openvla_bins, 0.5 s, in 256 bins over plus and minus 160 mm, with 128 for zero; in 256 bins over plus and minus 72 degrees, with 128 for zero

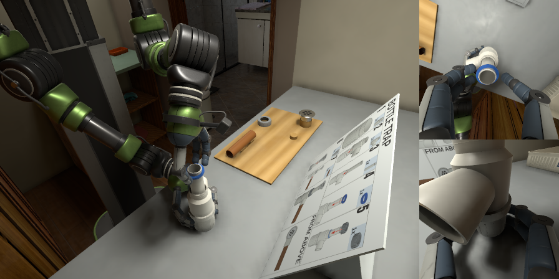R -18 191 623, 47 71 -53, -88 35 -32, 49, tips 0 -33 145, 12 33 146, -12 34 146. L -33 61 518, 10 80 59, -36 58 -73, 45, tips 0 30 145, 12 -31 147, -12 -32 147. Base. Camera 544, -10 -80 -59

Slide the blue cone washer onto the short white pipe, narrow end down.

128 128 128 128 128 128 70 128 128 128 128 128 128 128 128 128 127 127 128 128 127 127 59 128 121 128 128 135 128 128 136 128 128 128 128
